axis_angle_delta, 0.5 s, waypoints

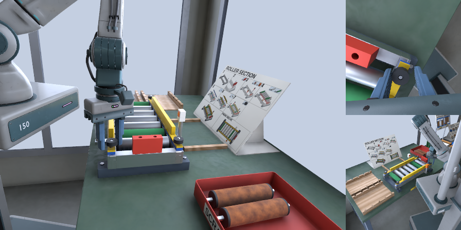R 405 -62 93, 0 -1 -100, -63 -77 1, 39. Base. Camera 601 -543 367, -8 94 -34, 99 11 9

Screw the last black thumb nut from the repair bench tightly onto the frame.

position: 0.0 0.3 0.2; rotation: -0.02 0.01 1.00 2.1
base: 0.0 0.0 0.0
